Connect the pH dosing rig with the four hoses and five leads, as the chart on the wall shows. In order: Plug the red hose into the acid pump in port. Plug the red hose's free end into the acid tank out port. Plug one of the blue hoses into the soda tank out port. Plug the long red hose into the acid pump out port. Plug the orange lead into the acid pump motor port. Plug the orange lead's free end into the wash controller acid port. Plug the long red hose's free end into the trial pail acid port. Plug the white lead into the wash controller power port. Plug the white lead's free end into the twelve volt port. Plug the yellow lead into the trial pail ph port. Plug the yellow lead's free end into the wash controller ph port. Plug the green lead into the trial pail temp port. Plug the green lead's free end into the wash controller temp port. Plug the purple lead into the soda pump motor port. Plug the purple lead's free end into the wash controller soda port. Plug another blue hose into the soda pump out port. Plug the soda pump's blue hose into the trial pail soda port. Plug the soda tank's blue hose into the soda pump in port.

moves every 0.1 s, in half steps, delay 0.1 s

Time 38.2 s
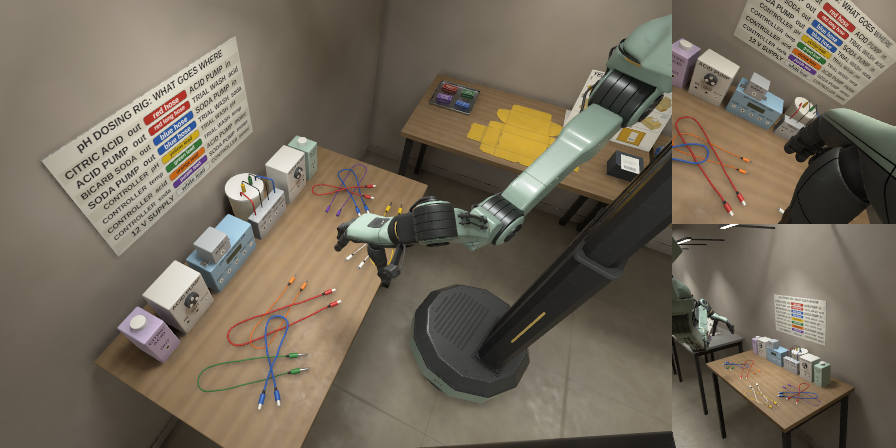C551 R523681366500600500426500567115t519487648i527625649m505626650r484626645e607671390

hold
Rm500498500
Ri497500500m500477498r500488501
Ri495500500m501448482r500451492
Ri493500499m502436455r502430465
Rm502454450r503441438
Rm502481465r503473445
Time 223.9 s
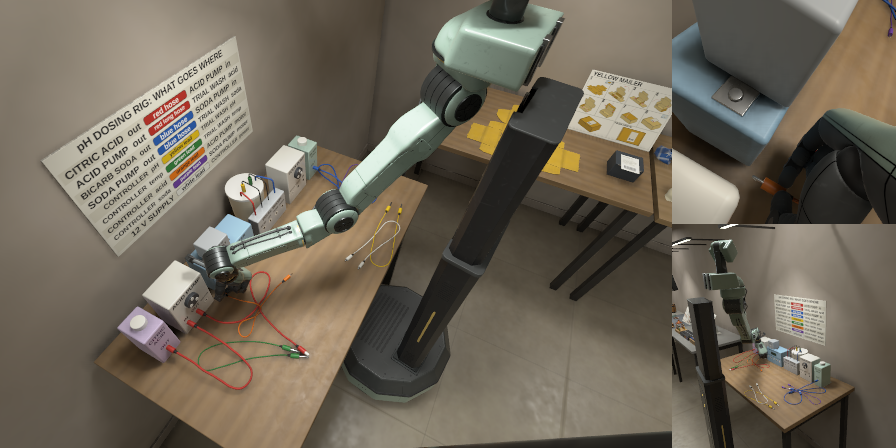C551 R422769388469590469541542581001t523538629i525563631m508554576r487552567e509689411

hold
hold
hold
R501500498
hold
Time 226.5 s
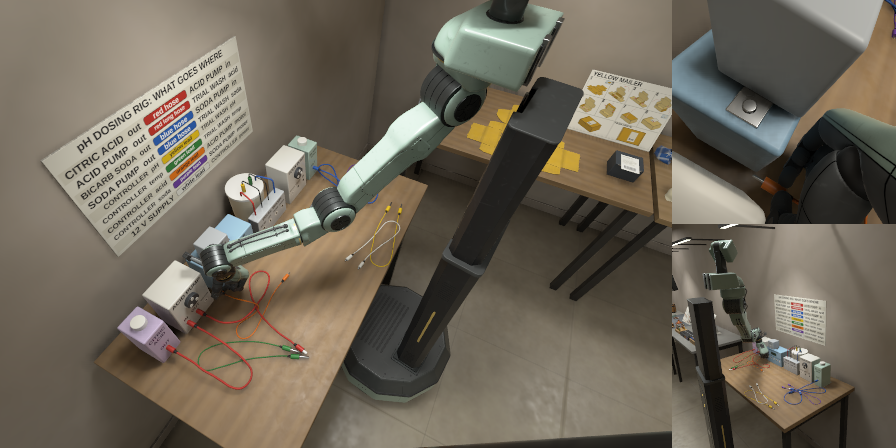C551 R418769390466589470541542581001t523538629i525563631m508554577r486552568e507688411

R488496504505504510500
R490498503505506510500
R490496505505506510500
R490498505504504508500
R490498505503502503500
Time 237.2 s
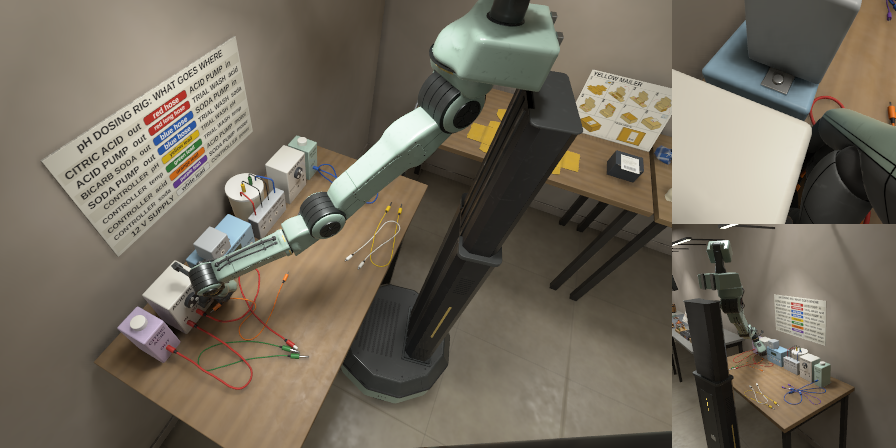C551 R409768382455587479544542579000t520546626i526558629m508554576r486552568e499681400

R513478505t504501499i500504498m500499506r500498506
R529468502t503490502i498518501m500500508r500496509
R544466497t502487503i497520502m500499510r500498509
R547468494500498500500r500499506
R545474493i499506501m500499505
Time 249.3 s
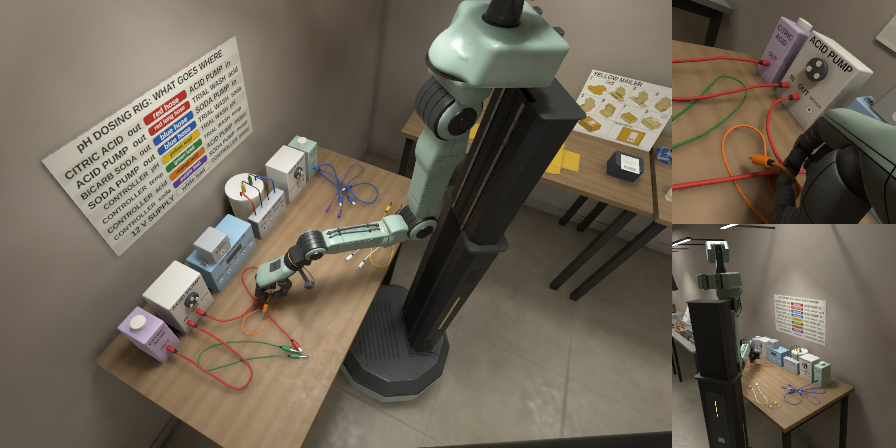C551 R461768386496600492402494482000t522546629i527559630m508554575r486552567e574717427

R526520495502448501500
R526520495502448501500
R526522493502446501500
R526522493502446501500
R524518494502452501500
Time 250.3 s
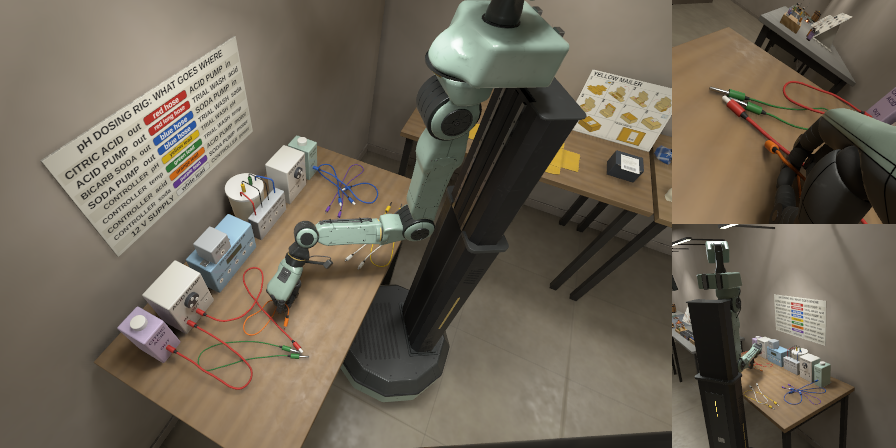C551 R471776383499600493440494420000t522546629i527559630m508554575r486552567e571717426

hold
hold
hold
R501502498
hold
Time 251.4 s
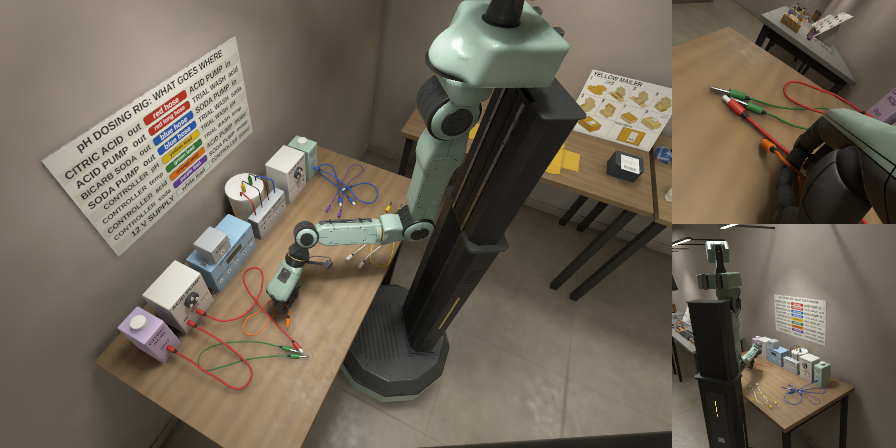C551 R471776383499600494440494420000t522546629i527559630m508554575r486552567e571717426

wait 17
R511500511500498500500
R526502522500494500500
R534502530500492500500
R536500535500492500500
R535502532500492500500
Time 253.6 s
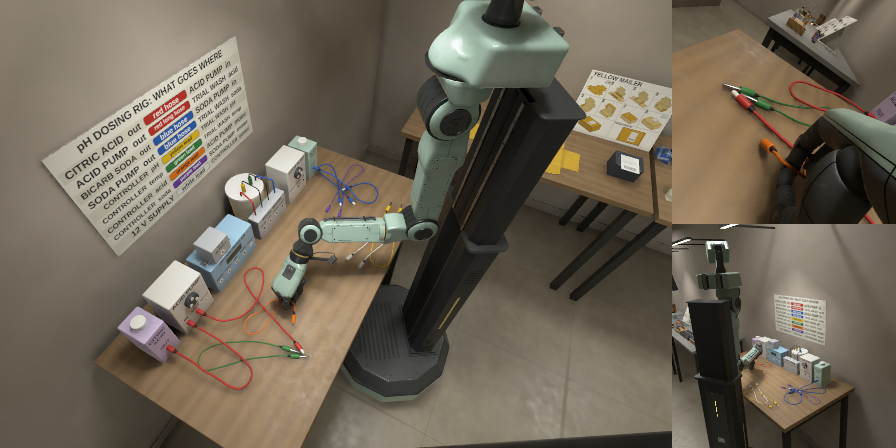C551 R476776387499600493443494418000t522546629i527559630m508554575r486552567e575717426

R529502526500492500500
R516502514
hold
R500500500501500498500
hold
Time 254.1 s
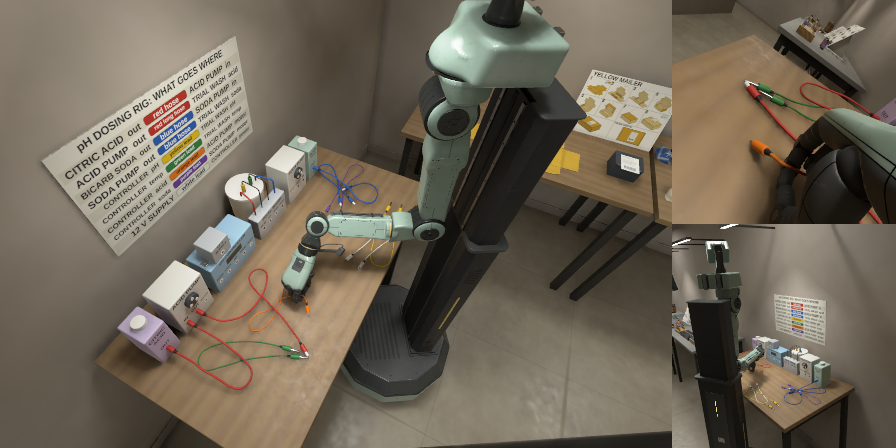C551 R482777393499600493447494415000t522546629i527559630m508554575r486552567e580716425

hold
Rt501500504i498502505m500499502r500499502
Rt499475520i495531521m500498508r500498506
Rt497449520i493554520m499499508r500497510
Rt495448511i496558508m499498510r500499508
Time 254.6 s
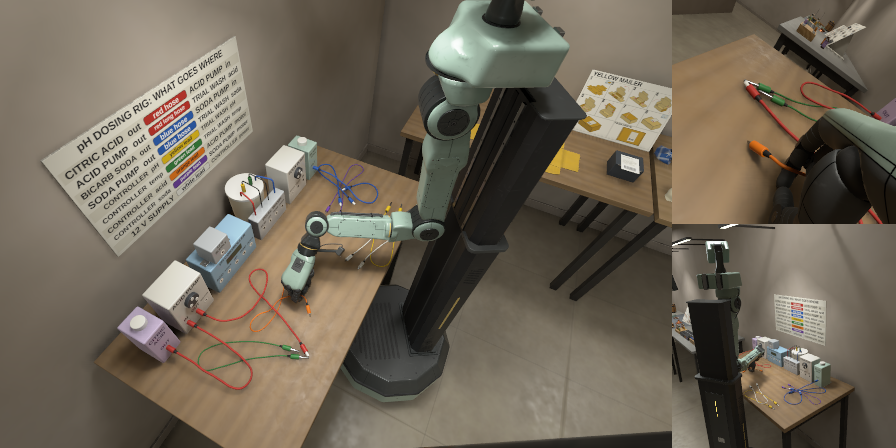C551 R482777393500600493447495415000t522541637i524567640m509553578r487551569e579716425

Rt497458500m500500507r500499506
Rt500471493m500500505r500499504
Rt502482494m500501502
Rt502488495
hold
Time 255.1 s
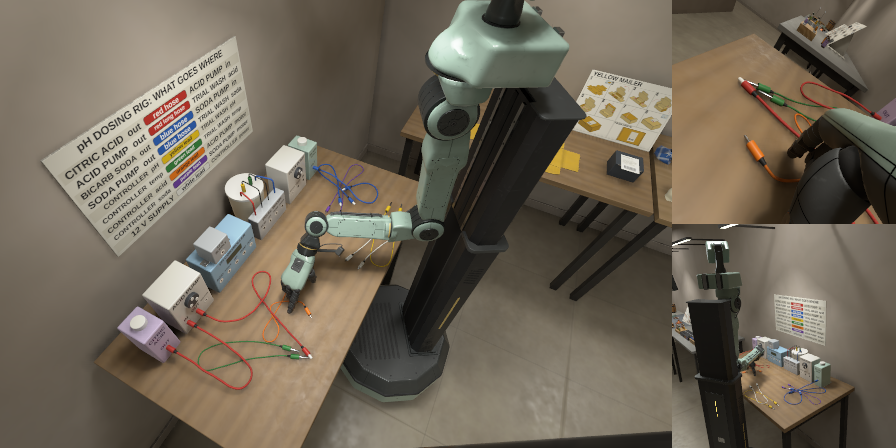C551 R482776393500600494447495415085t519482646i520622649m508552589r487548580e579716425

Rt502499500
Rt502508504
Rt502510504
Rt498510503i500499500
R500488500t498510503i500495500
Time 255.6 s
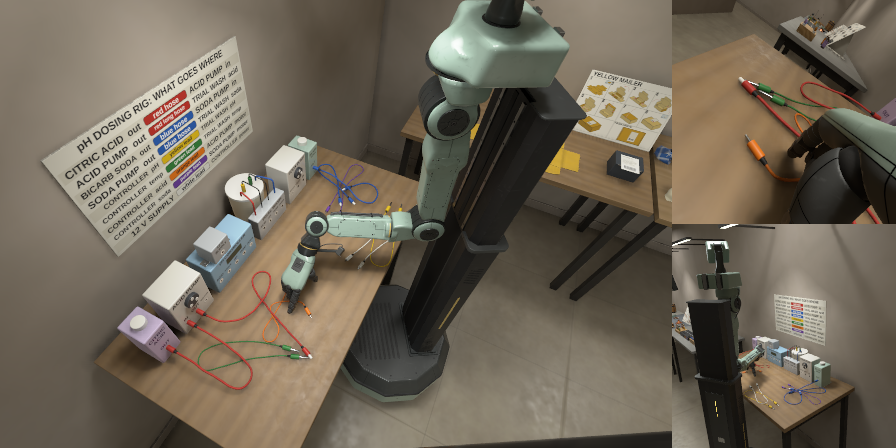C551 R482776393500600494447495415087t522481645i520622649m508552590r487548580e579716425

R500472500t498511503i500493500
R500464500t499511502i499493499
R500462500501502498500t499511501
R499472497502508488500i500494499
R494486493505516476500t500505499i500492500
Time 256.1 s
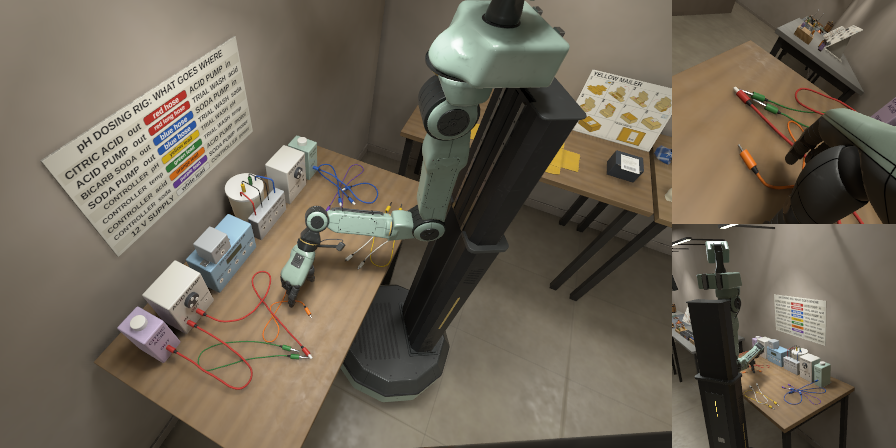C551 R482768393502600494446496416062t520500651i519610650m508552590r487548580e578716425

R491498490504526465500t500504498i500490495
R490508488503532456500t500507499i500490490
R491512490503528463500t500508499i502490485
R496514494502518477500t500509495i502491486
R501510498500510489500t501510487i502491491
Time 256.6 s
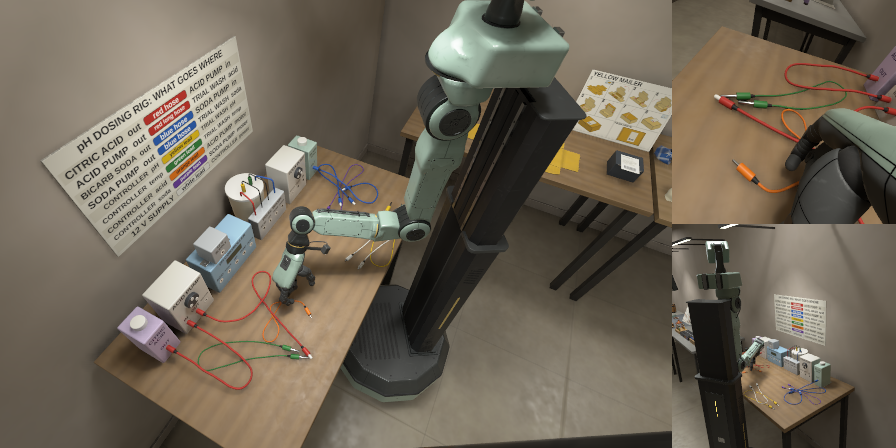C551 R481769390530595494430518430046t520508649i520594639m508552590r487548580e567717425

R500504500t502511482i502491496
Rt501509485i501491499
Rt501509492i501495500
Rt500509498i500496500
R502500494499504502500t500508500
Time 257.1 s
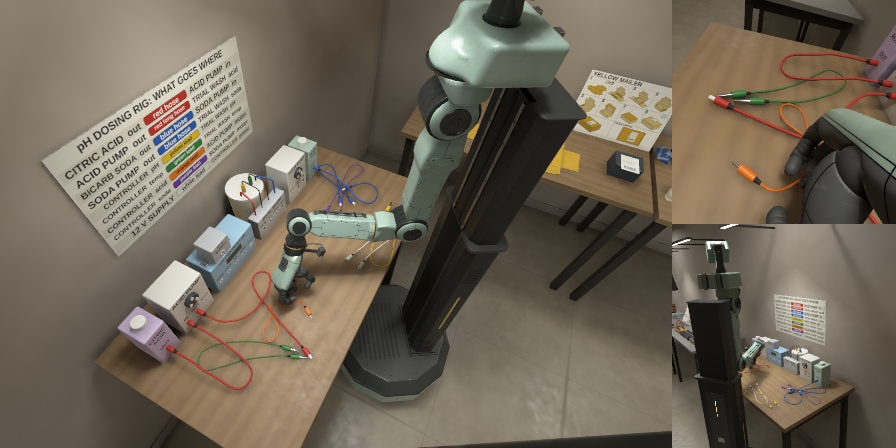C551 R481770390534594493428521434023t522525629i523580631m508552590r487548580e566717425

R507502486495512507500t500506500i500498500
R514506473491518512500t501502500
R521512461488524515500t501502500
R521514461488522515500t500498499i500499499
R516516474492514510500t500501499i500497499m500500498r500500498
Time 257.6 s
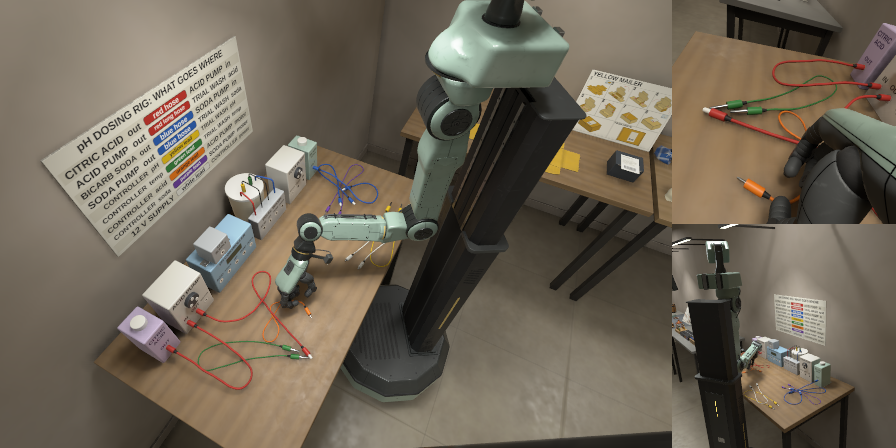C551 R484772384526595483419512443013t522533629i523578631m508552590r487548580e576717426

R507520488493506506500t500501500i500499500m500500501r500500499
R501528496497502503500t500502500i500499500m500500499
R500530500i500501500m500500501r500500501
R500532500i500501500
R500526500
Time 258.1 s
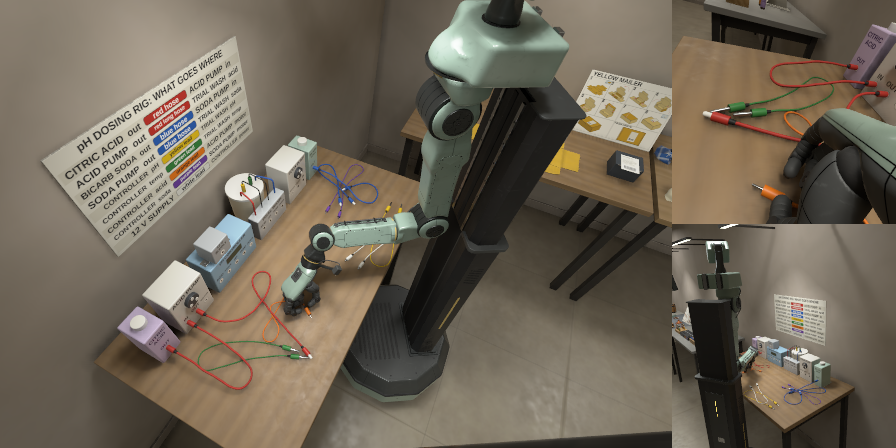C551 R486779380520595478415505448011t522535628i523577630m508552589r487548579e582716428

R500512500
hold
hold
R499504502t500502500i500498501
Rt500505500i500496501
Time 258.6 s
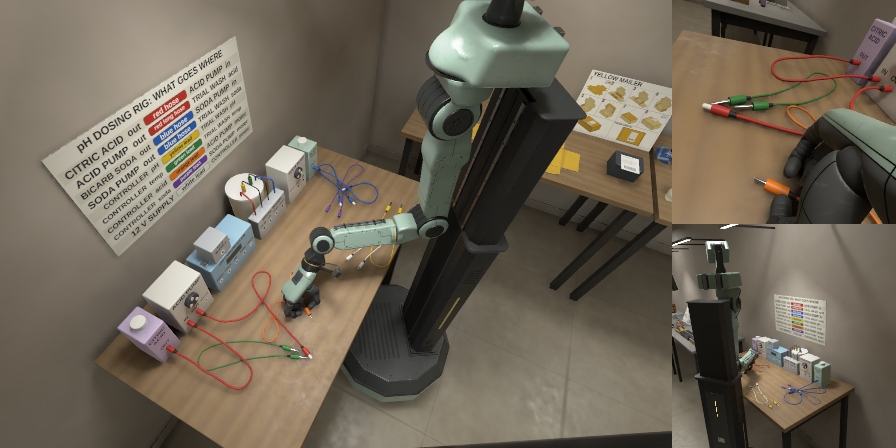C551 R485781380519596478415505448011t522535628i524577630m508552589r487548580e582716428

Ri500496501
Ri500496500
Ri500496500
Rt500501500i501496500
Rt500502500i501496501
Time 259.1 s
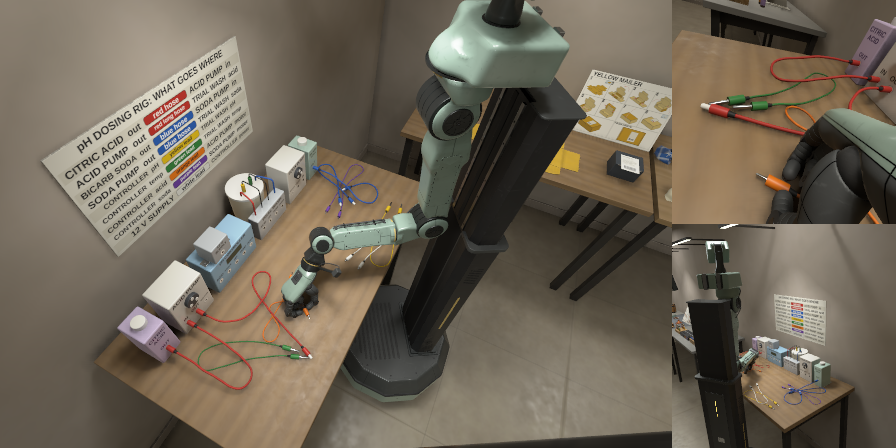C551 R485781380519596477415504448003t522540628i524572630m508552589r487548580e581716428

Rt500503500i500496501
R503504499t500504501i500496501
Rt500501499i500499499
R504502501t501506497i501495497m500500497r500501497
R502486501t501510494i502491494m500500496r500500496
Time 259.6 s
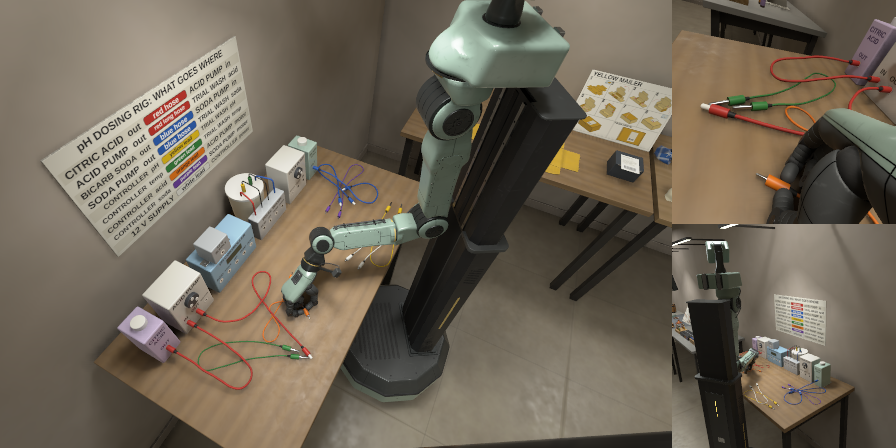C551 R485781380519596477415504448000t522542629i525568631m508552589r487548580e581716428

R498468499501502498500t501509496
R491466497501508496500t501506498i501494498m500500496r500500497
R478472496502516494500t500502499i500497499m500500496r500500497
R458476493502532488500t500503499i500496499m500500496r500500497
R440480488504544484500t501505498i501495497m500500496r500501497
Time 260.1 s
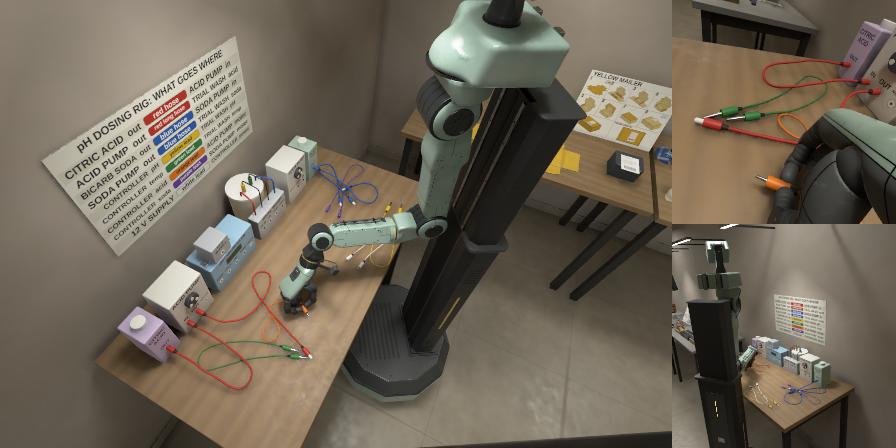C551 R483775380520595477412507454000t522543628i525568630m508552583r487549574e580716428

R433482486503552482500t501506498i501494497m500500496r500501497
R435482486501556481500t501507498i501493497m500500496r500501497
R438484488500558483500t501508497i501492496m500501497r500501497
R444486490500560487500m500501498
R450486492499562491500t502509497i502491496r500501498
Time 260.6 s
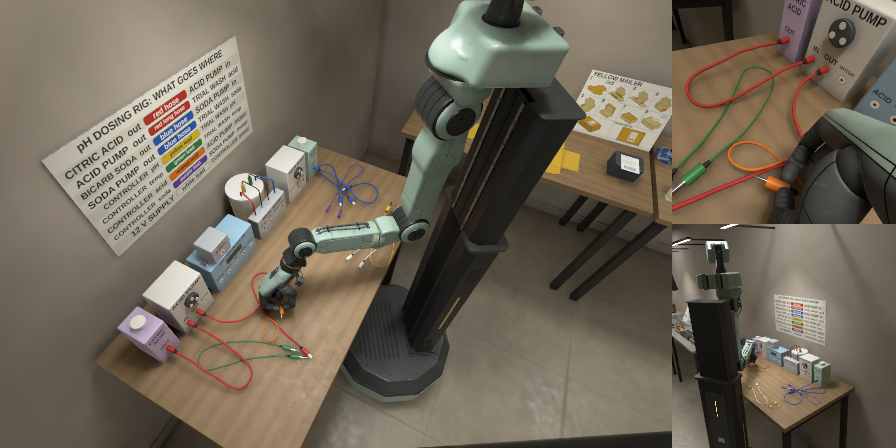C551 R464769375522592466403525507000t522543628i525567630m508553577r487550569e562717423

R458488493498562493500m500501499r500502499
R464488493500562494500
R468488494502564494500
R470490495501566496500
R470492495501568496500
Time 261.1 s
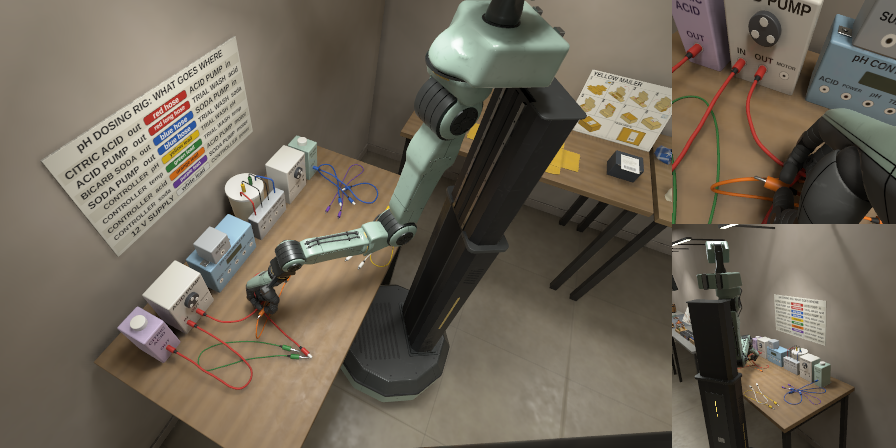C551 R454766373506591458423531555000t522543629i525567631m508554576r487552568e554716419

R468492494500570496500
R464492493497572497500
R462494494495574496500
R457496495495576496500
R453498495493578497500
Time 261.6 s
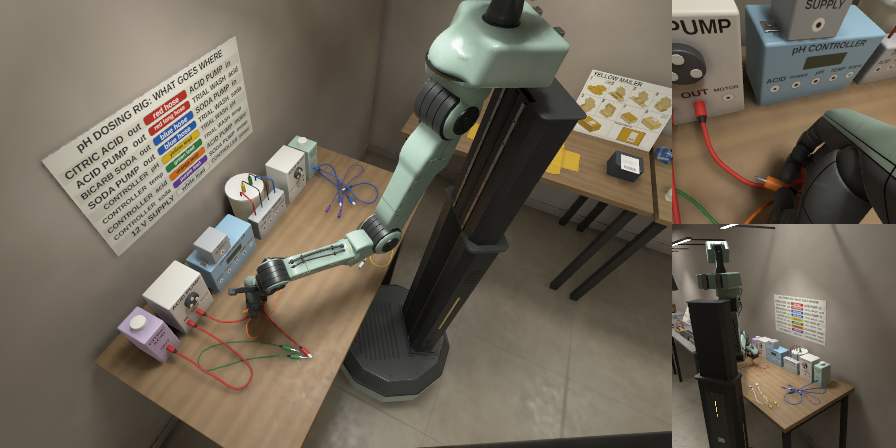C551 R443764372481590461476534591000t522543629i525567631m508554576r487552568e540712409

R448502496490576498500
R452504497491566501500
R462506499493550502500
R473512503496532500500
R481522506497514501500
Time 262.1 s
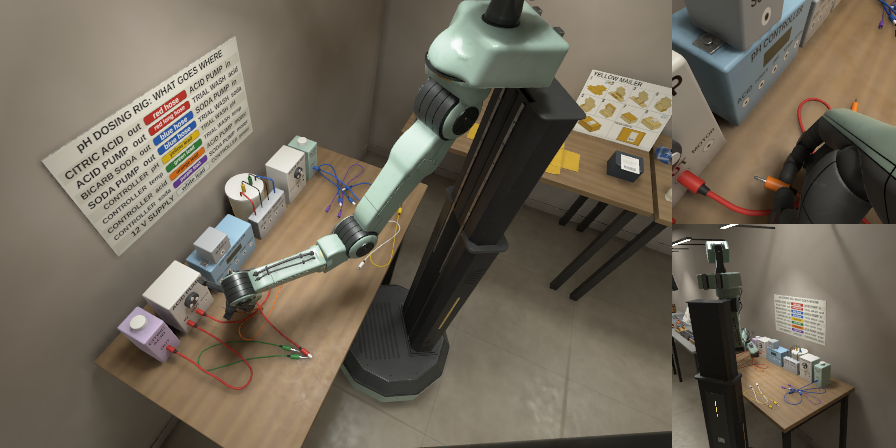C551 R430765371459587474535541584000t522543629i525567631m508554576r487552568e521702400

R485524507
R492514505500500500500
Rt502507496i501492495
Rt501505498i500495497r500500499
Rt501503498i500496497
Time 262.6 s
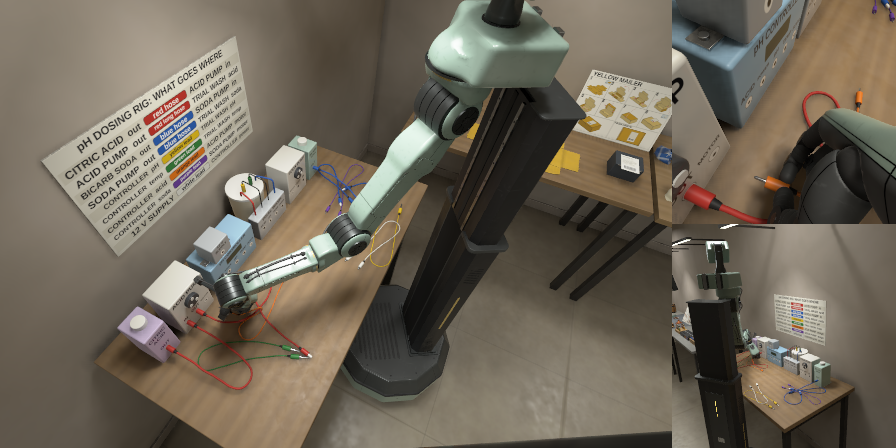C551 R426769372457587476540542581000t522543629i525567631m508554576r487552568e517700399

Rr500499500
Rm500500501
R487500506500502500500i501496498
R474500514501506498500
R466502517499508497500
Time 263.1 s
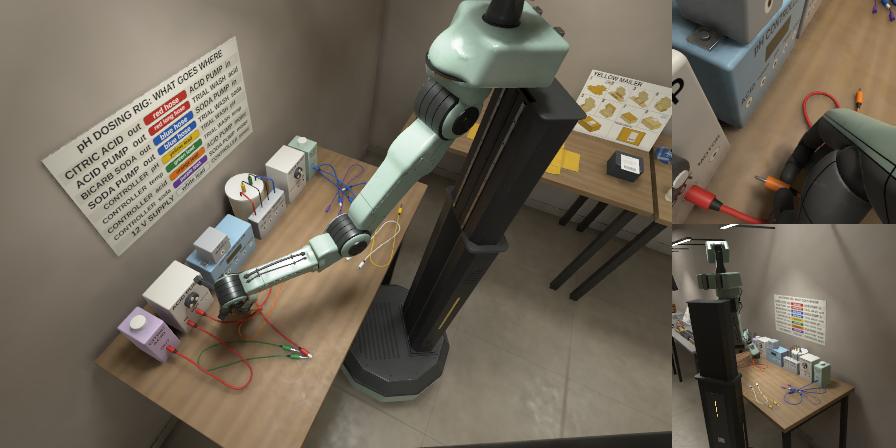C551 R425769373457587476541542581000t522542629i525567630m508554576r487551567e516699399

R464502516499508497500
R470500517
R476498512t501505498i501495497
R486498510t501504499i501496498
R494498504
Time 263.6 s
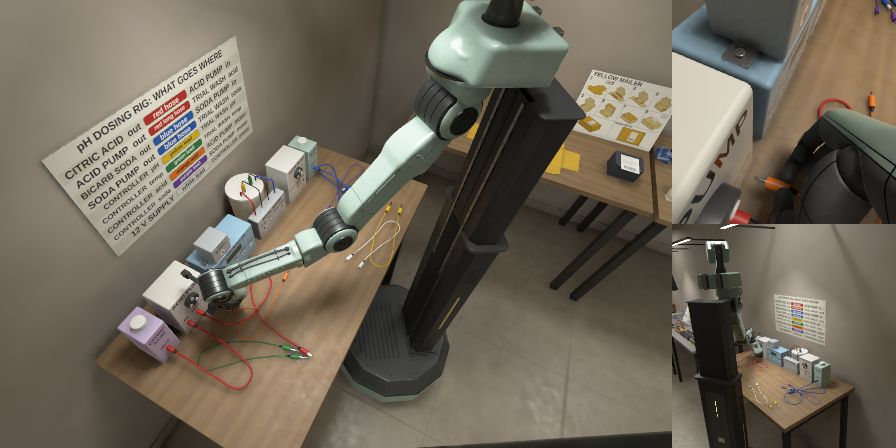C551 R417770377458588478545542579000t522542628i525567630m508554577r487551567e507693398

Ri500496498r500500501
hold
hold
hold
R497500501
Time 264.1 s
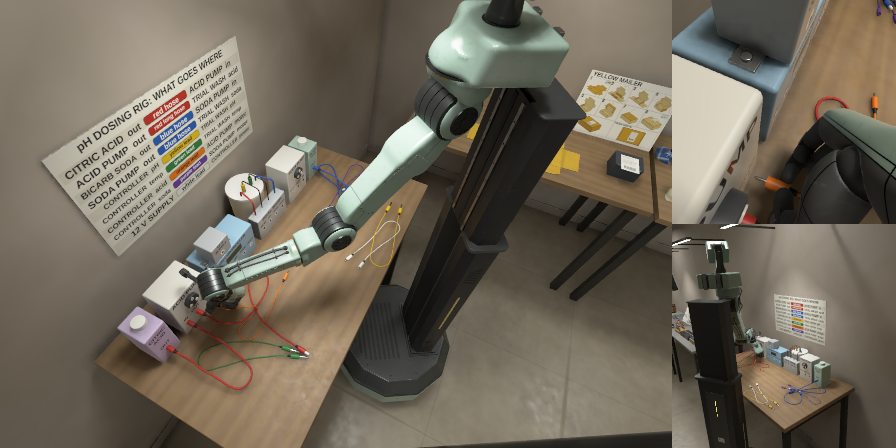C551 R416770378458588478545542579000t522542629i525567631m508554577r487551568e507692398

R494500504
R489500507
R486500508
R492500505
hold
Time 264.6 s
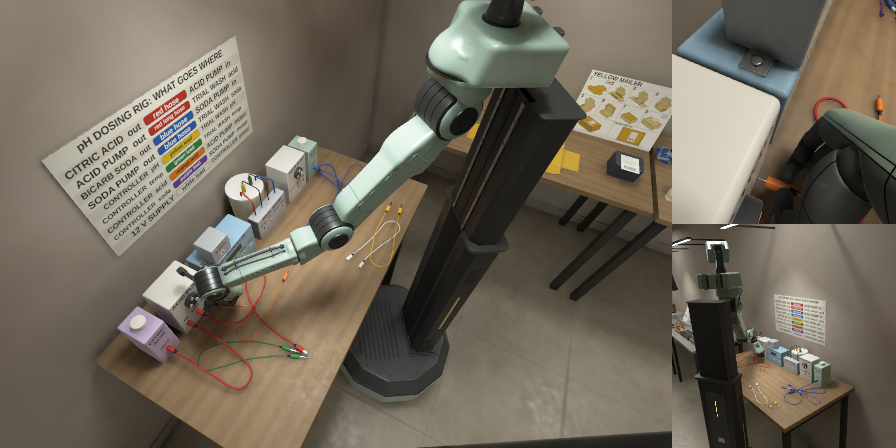C551 R414770379458588478545542579000t522542629i525567631m508554577r487551568e505690398

Rt501505498
Rt501506498i501495497
Rt501505498
R498500499t502508497i502492496m500499501
Rt502511495i502489494m500499500
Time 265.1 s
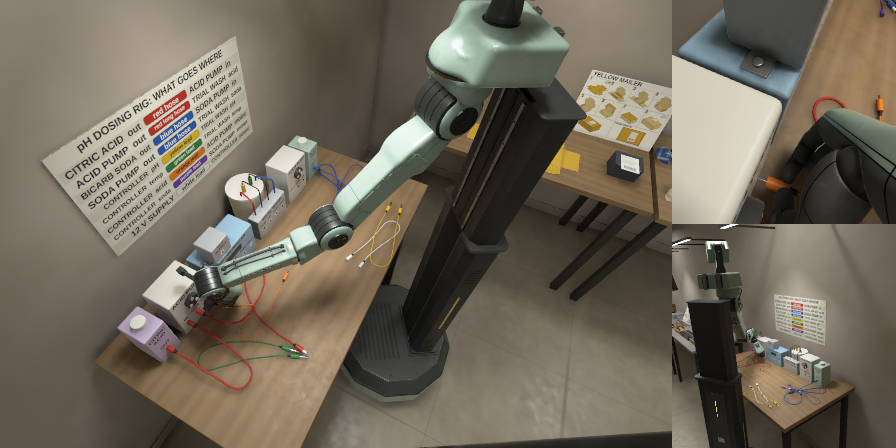C551 R414770379457588478545542579000t522543629i525567630m508554577r487551568e505690398

R493500502499502502500t503513494i503487493
R490500505t503515492i503485491m500500499r500500499
R486498508501500503500t503516491i502483489
R483494506501500503500t504518490i500481486m500501499
R485498507501502503500t506520489i504480486
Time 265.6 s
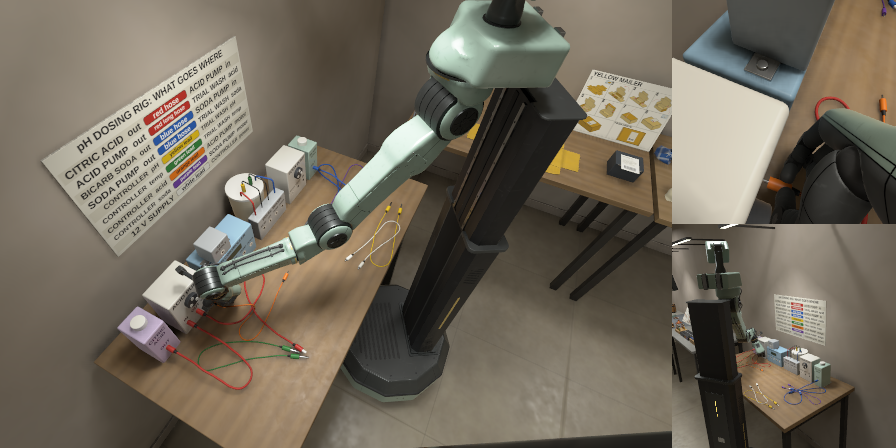C551 R412770380456587478545542579000t520544628i525567631m508554576r487551568e504690398

R485498507501502503500
R482496508
R478494509
R474494512
R472492511501500503500t505520489
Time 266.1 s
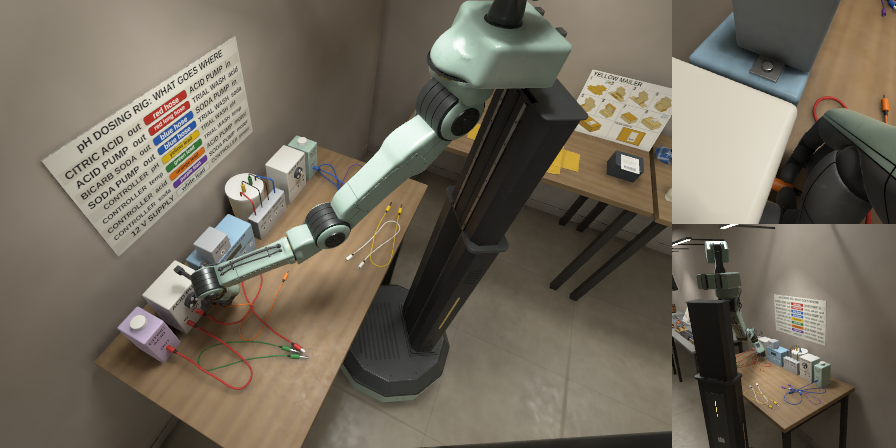C551 R410769380455587480546542579000t520544628i524568631m508554576r487551567e502688397

R478492509
R479492509499500502500
hold
hold
R494498504t505515492i503484490
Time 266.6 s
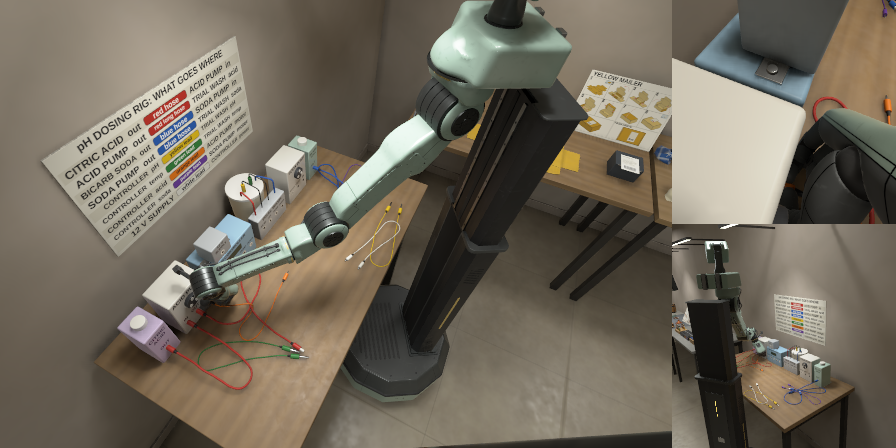C551 R410769381455587480546542579000t518545628i524568631m508554576r487551567e501687397

R506500500t502505498i501494497
R506500500t500499500i499500500
Ri498501500
R503502499
R503502497t500500499i500502500
